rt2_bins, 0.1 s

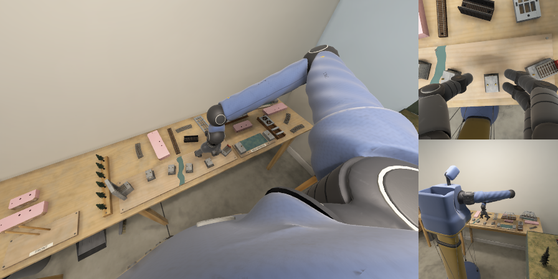R 557 -182 99, 28 8 -96, -5 -99 -9, 63, tips 0 -43 176, 15 42 178, -15 42 178. Base. Head -21 52. Camera 127 -33 836, 57 -22 -79, -36 -93 0

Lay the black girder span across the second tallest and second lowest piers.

0 138 129 130 142 127 110 149 128 128 128 128 128 128 128 128 128 128 128 128 128 128
